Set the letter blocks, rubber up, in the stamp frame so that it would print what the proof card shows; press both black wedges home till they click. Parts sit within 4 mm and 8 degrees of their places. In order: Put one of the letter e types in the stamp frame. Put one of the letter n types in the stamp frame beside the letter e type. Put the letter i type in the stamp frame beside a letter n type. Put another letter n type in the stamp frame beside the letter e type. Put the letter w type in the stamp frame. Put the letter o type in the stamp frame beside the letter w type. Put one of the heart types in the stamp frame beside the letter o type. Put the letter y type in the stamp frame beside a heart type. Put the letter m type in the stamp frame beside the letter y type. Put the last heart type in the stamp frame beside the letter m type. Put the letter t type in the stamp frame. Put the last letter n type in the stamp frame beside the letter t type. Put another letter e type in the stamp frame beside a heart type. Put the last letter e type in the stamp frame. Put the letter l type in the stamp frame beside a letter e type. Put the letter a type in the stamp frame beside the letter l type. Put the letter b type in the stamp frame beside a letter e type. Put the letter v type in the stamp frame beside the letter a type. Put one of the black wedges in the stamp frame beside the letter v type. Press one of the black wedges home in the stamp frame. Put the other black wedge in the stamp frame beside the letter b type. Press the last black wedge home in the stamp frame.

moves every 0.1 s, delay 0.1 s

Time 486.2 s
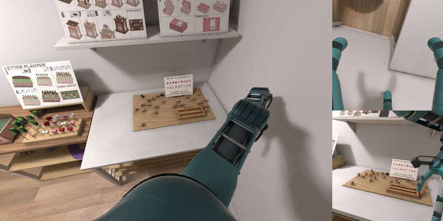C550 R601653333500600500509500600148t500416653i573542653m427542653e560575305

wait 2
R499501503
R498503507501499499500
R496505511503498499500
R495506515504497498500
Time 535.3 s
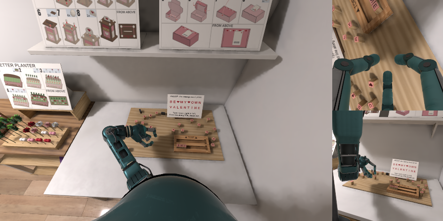C550 R479671339555582514426556464031t500475652i520512652m480512652e476641273

B500500514
R502500500
hold
hold
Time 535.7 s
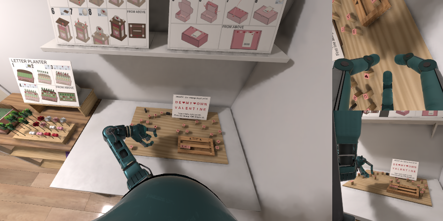C550 R480671339555582514425556464031t500475652i520512652m480512652e476641273

hold
R490500509492493507500
R479501519483485514500
R469500529478476519500
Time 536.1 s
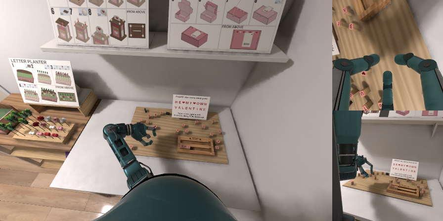C550 R473672344542590507426539445031t500475652i520512652m480512652e475639277

R462501534477467521500
R459500535479460520500
R459501535484456518500
R457501535490453516500
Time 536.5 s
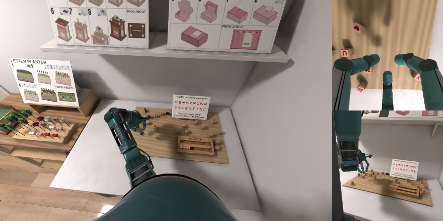C550 R457672357518598496459504409031t500475652i520512652m480512653e474632288

R456503534495452515500
R458506532500456512500
R464510529503462510500
R478511517503477507500
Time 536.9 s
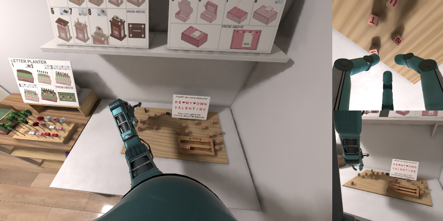C550 R439675371503600498523498403031t500475652i520512652m480512653e473625297

R492511506
R499507500501498501500
hold
hold
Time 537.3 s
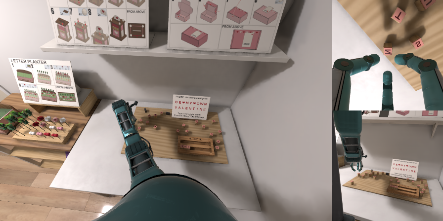C550 R437678372500600500531500405031t500475652i520512652m480512653e473625297

hold
R501509500500501500500i502501500m498501500
R501517500
R501519500
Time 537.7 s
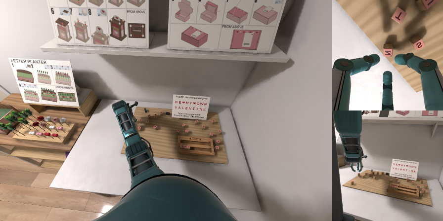C550 R437681372500600500530500405033t500475652i521512652m478512653e473625297

R500516500
R500512500
R500507500
R500503500
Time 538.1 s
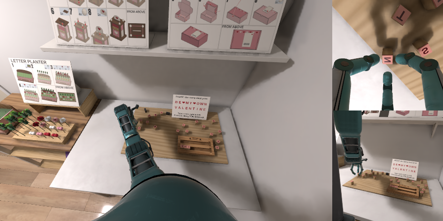C550 R437687372500600500530500405034t500475652i522513652m478513653e473625297

hold
hold
Rt500504501i497498501
hold
Rt500505501
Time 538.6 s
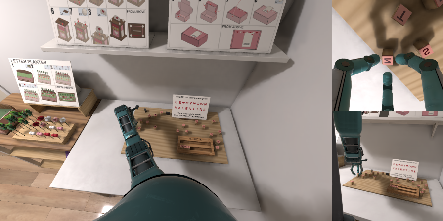C550 R437687372500600500530500405031t500478653i520512653m478513653e473625297

Rt500505500i495497499
hold
Rt500502499
Rt500502499i495497499
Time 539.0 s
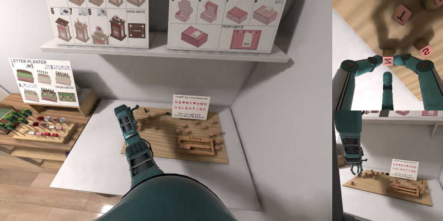C550 R437687372500600500530500405027t500481653i518510653m478513653e473625297

Rt500503498i494497498
Rt500505498i494496498
Rt500506497i494496497
Rt500506497
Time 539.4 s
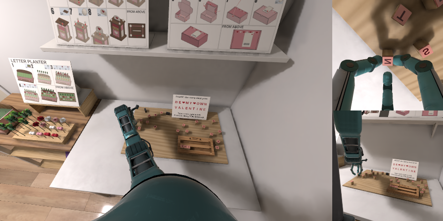C550 R437687372500600500530500405025t500481653i516509653m478513653e473625297

Rt500507497
R500499500
R500492500
R502483500
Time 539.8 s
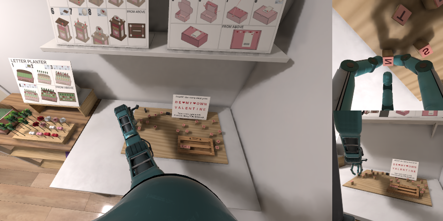C550 R437686372500600500530500405025t500483652i517510653m478513653e473625297

R508472498500503500500
R518465496499506500500
R533467493498509499500
R547474489498512499500
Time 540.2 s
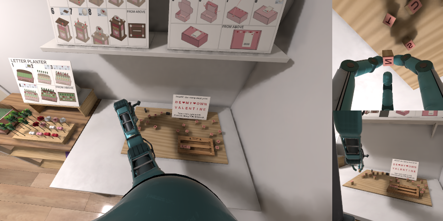C550 R448671370501600499520499402025t500483652i517510653m478513653e477628295

R555482485498515499500
R558488484497516499500
R558493483497516499500
R558495483497516499500
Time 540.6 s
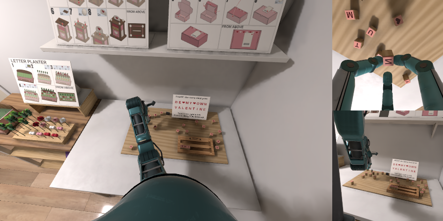C550 R469666364500600497500497400025t500483652i517510653m478513653e487635290

R558497482497516499500
R559499481497517499500
R558501481497517498500
R557503480497517498500
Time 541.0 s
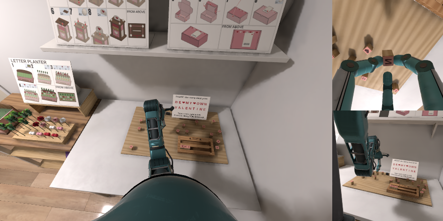C550 R494666356500600493475493403025t500483652i517510653m478513653e496639285

R557505480496518498500
R556507480496518498500
R554512479495517498500
R549518480494516498500
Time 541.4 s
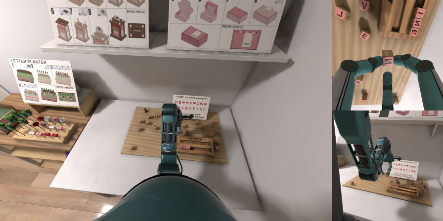C550 R518669347499599488451489414025t500483652i517510653m478513653e505642281

R529523487496510498500
R509525495498504499500
R499521499499501499500
R498512501
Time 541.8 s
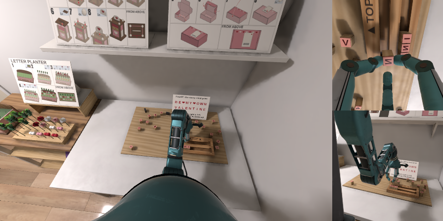C550 R526679343499599483442486420025t500483652i517510653m478513653e507643278

R498505501
hold
hold
R500500500
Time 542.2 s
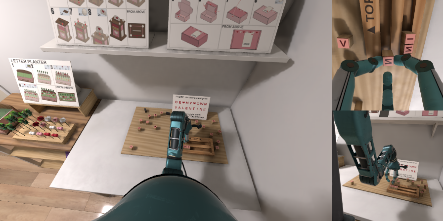C550 R525680343500599483442486419025t500483652i517510653m478513653e506644277

hold
R499502501498502500500
R499503502496504499500
R499503503
R500502502
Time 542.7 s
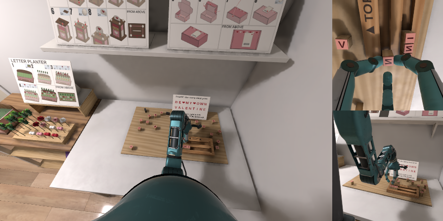C550 R525681344500598480440484422025t500483652i517510653m478513653e506643279

R500502500
R500502500502500500500
R499503499505500500500
R498504498507500500500
